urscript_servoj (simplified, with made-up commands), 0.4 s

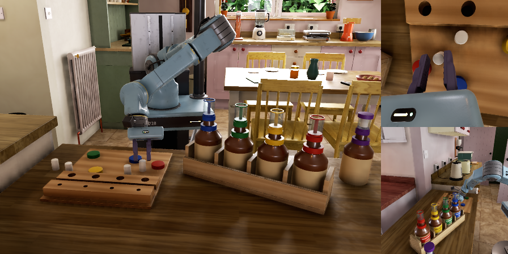R joints -32 65 -64 122 102 67 58, 585 -99 54, 56 -1 -83, -2 -100 1, 26. Torso joints 469. Base. Camera 1453 -63 464, -93 13 -35, 13 99 1
servoj([-0.5539, 1.1273, -1.1234, 2.1263, 1.7814, 1.1633, 1.0171])
rq_move(164)
set_torso([0.469])
set_base([0.000, 0.000, 0.0000])

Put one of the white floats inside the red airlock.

servoj([-0.5584, 1.1284, -1.1212, 2.1239, 1.7784, 1.1568, 1.0278])
rq_move(198)
